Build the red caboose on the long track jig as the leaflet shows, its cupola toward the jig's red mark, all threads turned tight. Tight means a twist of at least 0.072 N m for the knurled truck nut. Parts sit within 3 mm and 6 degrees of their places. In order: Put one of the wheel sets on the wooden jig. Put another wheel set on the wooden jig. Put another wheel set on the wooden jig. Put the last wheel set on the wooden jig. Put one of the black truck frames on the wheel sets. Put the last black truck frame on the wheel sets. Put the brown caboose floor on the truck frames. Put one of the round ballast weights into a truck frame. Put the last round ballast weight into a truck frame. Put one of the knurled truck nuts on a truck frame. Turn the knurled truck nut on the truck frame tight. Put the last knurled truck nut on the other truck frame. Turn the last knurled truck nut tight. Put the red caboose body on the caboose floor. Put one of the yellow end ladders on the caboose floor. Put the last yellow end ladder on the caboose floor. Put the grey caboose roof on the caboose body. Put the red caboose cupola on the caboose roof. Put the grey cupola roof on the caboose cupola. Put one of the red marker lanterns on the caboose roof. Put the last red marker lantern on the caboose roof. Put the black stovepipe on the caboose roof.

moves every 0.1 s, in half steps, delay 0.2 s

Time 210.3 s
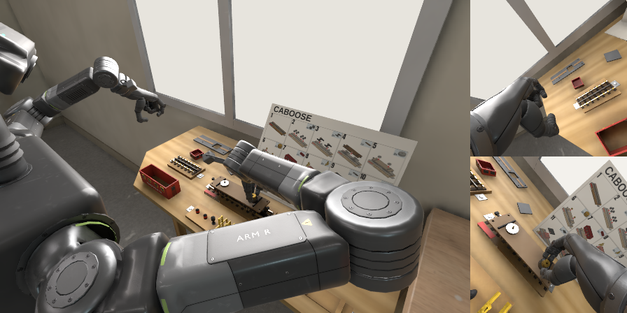C535 R511628381501600498524501597021t515528625i524565626m506564625r490539563l479539559e540560288 L422597452500600500435500424023t517480606i517426607m506456574r490460566l479461559e333578426

R502500498502428500500r500501502
R502498500502430500500e504530502
R500498500502428500500e507562510
R500498498500418500500e505588522
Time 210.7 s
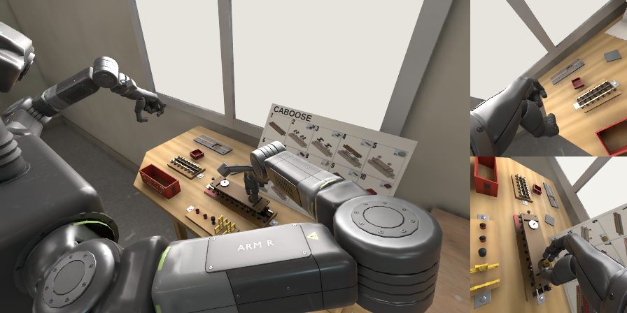C535 R511628381501600499473501596021t515528625i524565626m506564625r490540565l479539559e540562286 L422597452500600500435500424023t517480606i517426607m506456574r490460566l479461559e333578426

R500498496500408500500e500590538
R500498498500398500500
R500500498500388500500
R498496500500382500500
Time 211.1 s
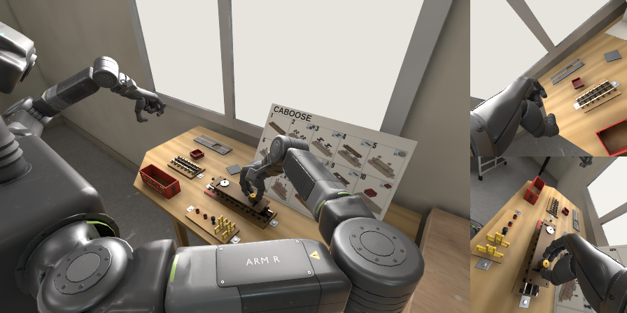C535 R511628381500600500424501565021t515528625i524565626m506564625r490540566l479539559e541578293 L422597452500600500435500424023t517480606i517426607m506456574r490460566l479461559e333578426

R498498498500380500500t500502500i500497500m500499500e470496606
R498498498500402500500t500506500i500493500m500495500
R500496498500430498500
R502498498500464498500t500501500i499493500m500495500
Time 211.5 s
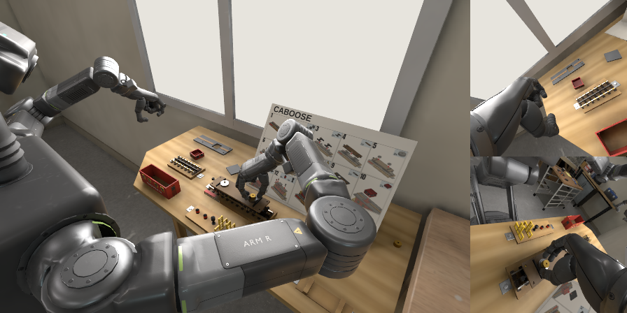C535 R511628381499600500401499489020t515529625i524564626m506564625r490540566l479539559e536579313 L422597452500600500435500424023t517480606i517426607m506456574r490460566l479461559e333578426

R502498498500486498500i499493500m500495500
Ri499498499m500495500
Rt500504499i500496499m500499500
Rt501512497i499495498m500498498r500500499l500500499
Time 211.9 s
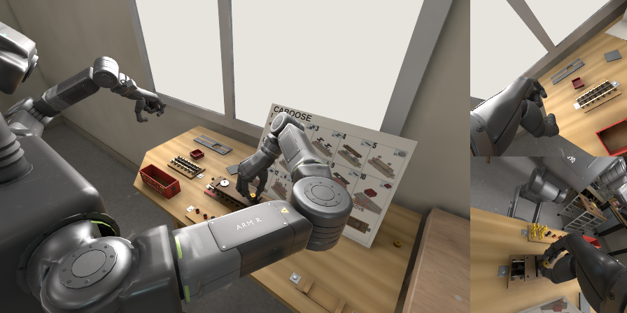C535 R511628381500600500406500466012t515530625i524557627m506558626r490540566l479539559e534579317 L422597452500600500435500424023t517480606i517426607m506456574r490460566l479461559e333578426

Rt501516495i499492497m500496497r500500497l500500497
Rl501500497
R500498496500512500500t501514496i498491497m500494498r500500497e505494488
R500498498500532500500m500494497r500500497l501501498
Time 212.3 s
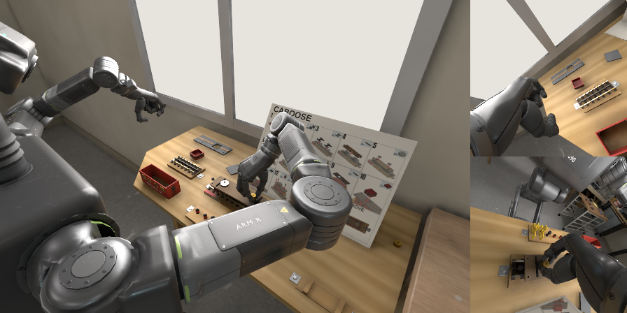C535 R511628381500600500406500466009t515533624i524556626m506558625r490540564l479539557e534579317 L422597452500600500435500424023t517480606i517426607m506456574r490460566l479461559e333578426

R502498498502562500500t502514496l500500498
R502498498502594500500t502515496m499493497r500500497l500500498e529500416
R502498496502612500500t503516495r500500497l500500498
R502498498500618500500t503517494i497490496m499492496l500501498
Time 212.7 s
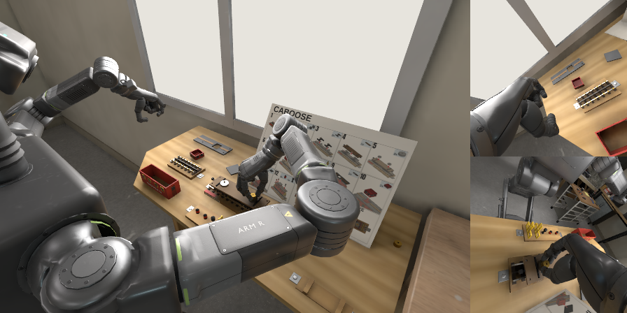C535 R511628381500600500400500497009t514533624i525556626m507558625r491540561l479540555e538579307 L422597452500600500435500424023t517480606i517426607m506456574r490460566l479461559e333578426

R500498498500610500500t503518494m500491496r500501498l500501498e515480411
R500498498502600500500r499501498l500501498e508464431
R500498498502594500500
R500498498502586500500r499501499l500501499
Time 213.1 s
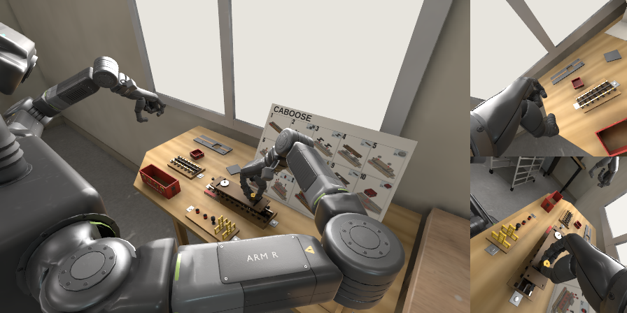C535 R511628381501600499427501569009t515533624i524556626m506558625r491540558l479541552e541574289 L422597452500600500435500424023t517480606i517426607m506456574r490460566l479461559e333578426

R500498498500580500500e501468478
R500498498500576500500e498468498
R500498498500578500500r500502499
R500500498500580500500
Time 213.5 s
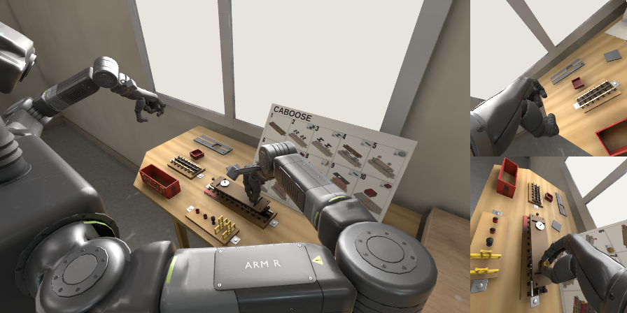C535 R511628381501600499478501598009t515533624i524556626m506558625r490541557l478542551e541568284 L422597452500600500435500424023t517480606i517426607m506456574r490460566l479461559e333578426

R502498498502586500500
R502498500502598500500e495496558
R502498500500608500500
R502498500500614500500e480494603
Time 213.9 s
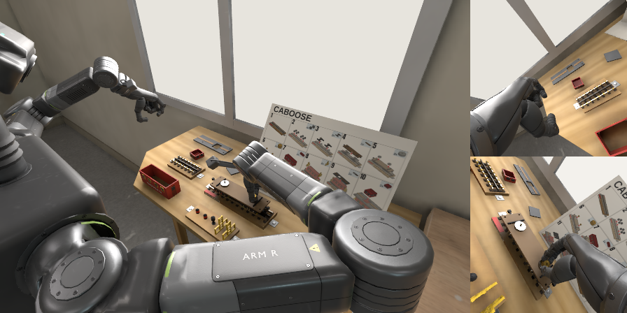C535 R511628381500600499535500594009t515533624i524556626m506558625r490543556l478542551e541567291 L422597452500600500435500424023t517480606i517426607m506456574r490460566l479461559e333578426

R500498500500618500500
R500498498500618500500e464496608
R500498498498614500500t502513496i498492497m499493497e456474603
R500498496498590500500t501505499i499497499m500498499e458452577
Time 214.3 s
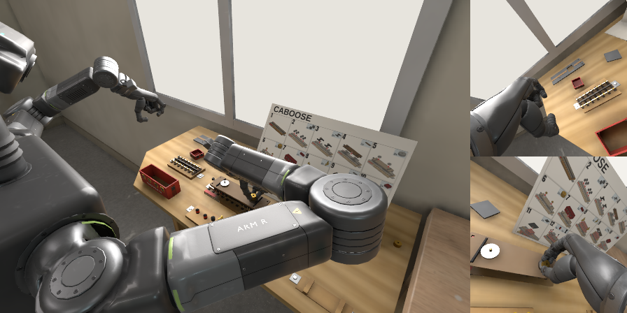C535 R511628381500600500592500539009t515533624i524556626m506558625r490543556l478542551e536567312 L422597452500600500435500424023t517480606i517426607m506456574r490460566l479461559e333578426

R500498496498564500500t500499500i500501500m500501500e465452552
R500498496500534500500t500499500i500502500m501501500
R500498496500508500500t501499500i500502500m500502500
R500498498500484500500t501498500i500502500m500502500e500480494
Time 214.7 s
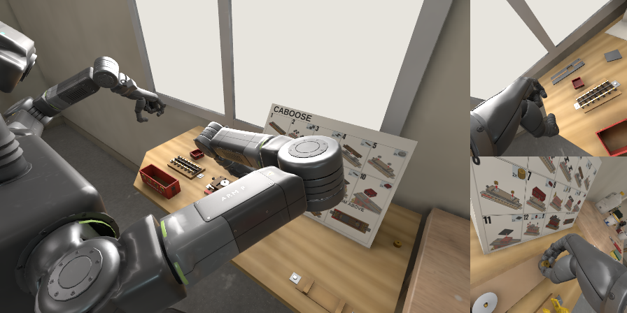C535 R511628381500600500599500486011t515532625i524557626m506559625r490543556l478542551e530560322 L422597452500600500435500424023t517480606i517426607m506456574r490460566l479461559e333578426

R502498498500462500500t501495500i500506500m500505500r500499501l500499501
R500496498500428500500i500507500r500500503l500500503
R500492496500398502500t500498500r500499504l500499503
R500488496500382502500t500501500i500502500r500498507l501498506
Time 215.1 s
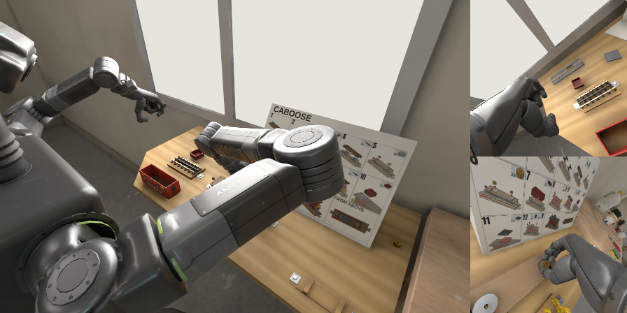C535 R511628381500600499600500493017t515529625i524560626m506562625r490543556l478542551e530556322 L422597452500600500435500424023t517480606i517426607m506456574r490460566l479461559e333578426

R500486494502378500500r500499504
R500486496502384500500i500499499r500501503l500500503e527506390
R500488496500388500500t500503500i500496499m500498500r500499503l500500503e518502401
R502490498502402500500t500506500i500493500m500495500r500499503e508494425
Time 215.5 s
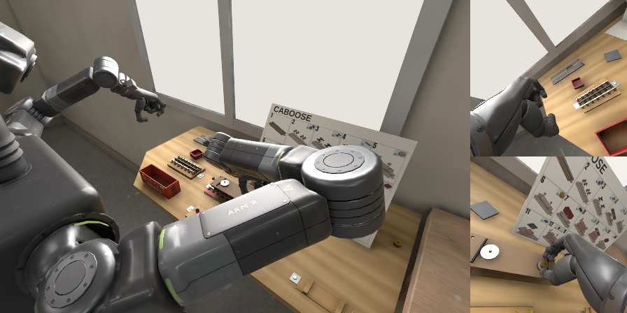C535 R511626381500600499569501572022t515528625i524565626m507565625r490541563l479539557e538557297 L422597452500600500435500424023t517480606i517426607m506456574r490460566l479461559e333578426

R502494498502416502500i500495500m500495500e503492448
R502494500502426502500t500506500i499494500m500494500
R502498500500430502500t500502499i499498499m500499499
R504496500502430500500t500506498i499496499m500497499r500500499l501500499
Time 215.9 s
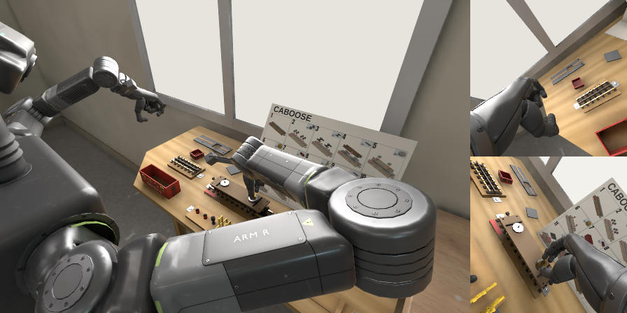C535 R511625380501600499516501599013t515533625i524560626m507561626r490540566l478539560e539555287 L422597452500600500435500424023t517480606i517426607m506456574r490460566l479461559e333578426

R502496500502430500500t499501500i500499500m500499500r500500501l501500500e508550498
R500498498500432500500t500506498i500497499m500496499r500500499l500500499e510572507
R500500498500422500500t501511497i499495499m499494498r500500497l500500497e509592519
R502500498500410500500t500498500i500501500m500500501r500500499l500500499e502584540
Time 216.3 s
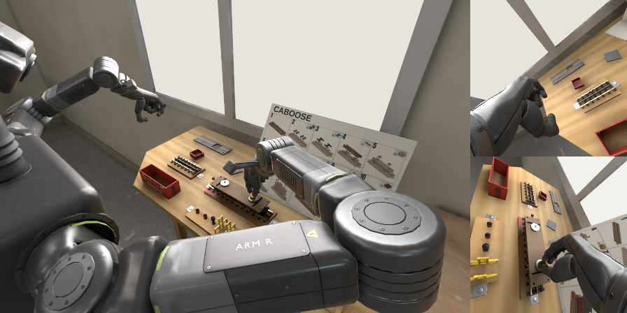C535 R512624381501600500467500595004t515538624i523556625m507558625r490540566l479539559e540560285 L422597452500600500435500424023t517480606i517426607m506456574r490460566l479461559e333578426

R502500498500398500500t500498501i500501501m500501501r500500501l500500501
R500496500500386500500t500503499i500498499m500498499r500501500l501500500
R498498502500390500500t501512496i499494498m499494497r500500497l501500497
R498498500500418500500t500497501i500501500m500501500r500500501l500500501
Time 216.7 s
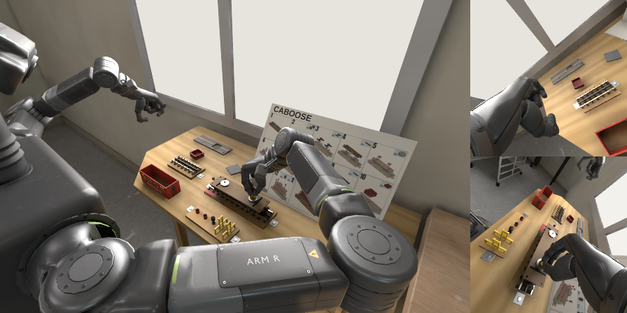C535 R512624381501600500414501550001t515539623i523555625m506556625r490540565l478539559e540577298 L423597452500600500435500424023t517480606i517426607m506456574r490460566l479461559e333578426

R498498498500450500500t499494502m500503502l500500502
R500498496500476498500i501502501r500500502l500500502e493492522
Rr500500501l500500501
hold
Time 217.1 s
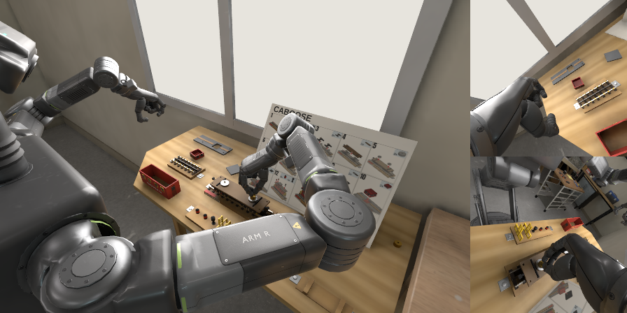C535 R512624381500600500400500503000t515540623i523555625m506555624r490540565l479539559e537578308 L422597452500600500435500424023t517480606i517426607m506456574r490460566l479461559e333578426

hold
R500502498
R500506498
R500512496
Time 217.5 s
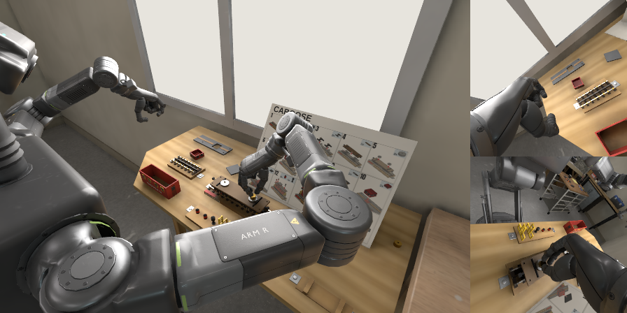C535 R512624381500600500400500500003t515538624i524555625m506556625r490540566l478539560e537577309 L422597452500600500435500424023t517480606i517426607m506456574r490460566l479461559e333578426

R500514496
R502520496
R504526498500502500500
R504532498m501503502
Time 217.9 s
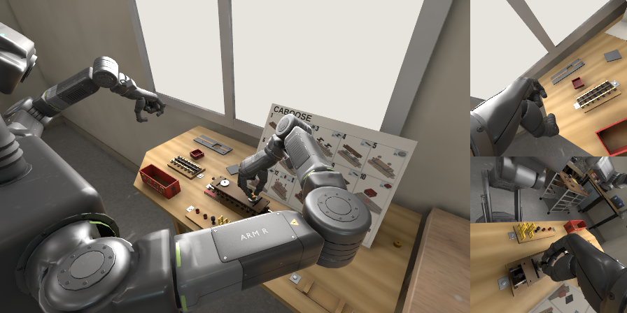C535 R511626381500600501400500500002t515537624i524555625m506554623r490540566l478539560e537578309 L422597452500600500435500424023t517480606i517426607m506456574r490460566l479461559e333578426

R506536498498504500500t500501500i500501500m501504503
R506536496498520500500
R506538496498542500500t500502500i499499500m500503502
R506538496496568500500t501506498i499497499m500501501r500500498l501500498e516506435
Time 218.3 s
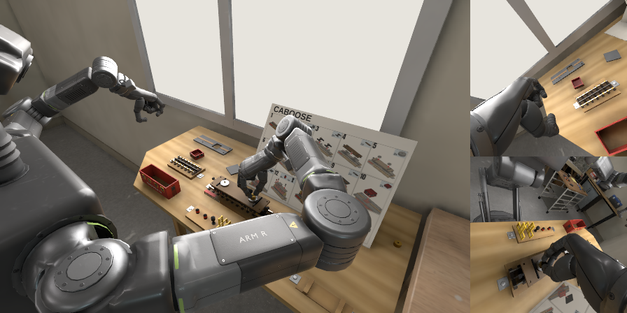C535 R511626381500600502400500503002t515538624i524555625m506554623r490540566l478539560e537579308 L422597451501600500435500424023t517480606i517426607m506456574r490460566l479461559e333578426

R506538496496590502500t502511496i499495498m500498500r500500497e516502425
R506538494496600502500t502512496i499495498l501500497e513498419
R506536494498602502500t502513496i499494498m500496500r500500497l501500497e509492423
R504536494498592502500t503515495i498493498m499496499r500500497
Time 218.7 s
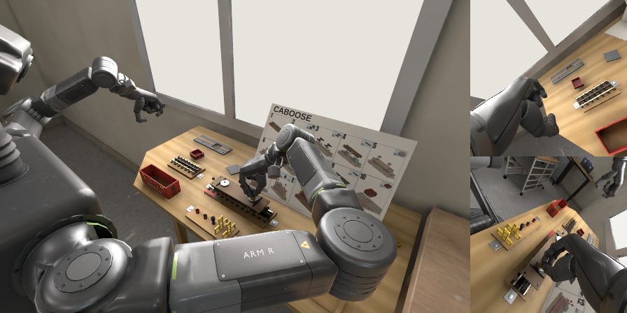C535 R511626381501600502419500559000t514540623i524554624m506554622r490540563l479539558e541577293 L422597451501600500435500424023t517480606i517426607m506456574r490460566l479461559e333578426

R504536494498584502500r500500497l500500498
R502536494496580502500t504512496i499495498m500498500r500500497l500500498
R504536496496580502500t505510497i499496499l500500498
R504536496496580502500t505507498i499498499m500500501r500501497l500501498
